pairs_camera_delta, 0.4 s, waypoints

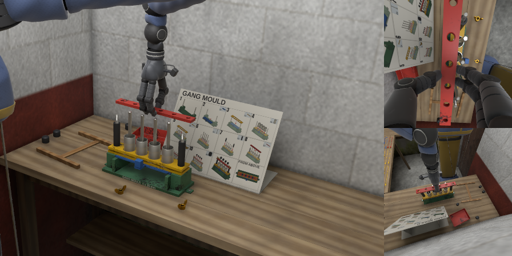R -132 -71 1692, -5 92 38, -49 31 -81, 26, tips 0 -24 176, 15 24 178, -15 24 178. Base. Camera 860, 6 -92 -39

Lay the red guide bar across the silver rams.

position x=-16 y=+14 z=-26 rotation rx=+0.0 ry=-0.1 rz=-0.2 grip=-15 thumb thumb_x=+0 thumb_y=+24 thumb_z=-11 index index_x=+0 index_y=-20 index_z=-7 middle middle_x=+0 middle_y=-20 middle_z=-7
